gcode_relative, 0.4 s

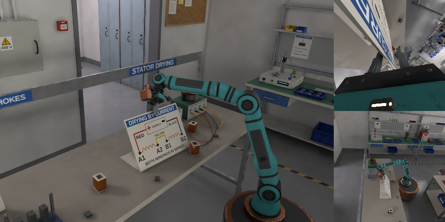R 604 542 250, -47 54 -69, -86 -12 49, 40. Base. Camera -643 1427 949, 72 -57 -40, -60 -80 6

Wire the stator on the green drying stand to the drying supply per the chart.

G91 G1 X11.4 Y-6.7 Z17.7 A1.2 B-1.8 C-0.5 S44.8
